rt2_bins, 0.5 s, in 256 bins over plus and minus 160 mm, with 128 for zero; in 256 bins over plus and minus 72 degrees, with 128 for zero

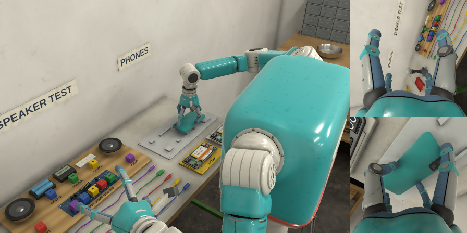R 463 -263 46, 2 -1 -100, 99 -11 2, 57, tips 0 -36 123, 79 0 120, 0 35 122, -83 0 119. L 231 468 349, 87 -38 -30, -48 -80 -38, 126, tips 0 73 123, 73 0 123, 0 -73 123, -73 0 123. Base. Camera -139 823 902, 43 -70 -56, -86 -52 -2

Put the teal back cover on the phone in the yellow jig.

0 61 203 128 128 128 129 170 128 128 128 127 128 129 128 128 128 128 128 128 128 128 128 128 128 128 0 128 128 128 128 128 128 128 128 128 128 128 128 128 128 128
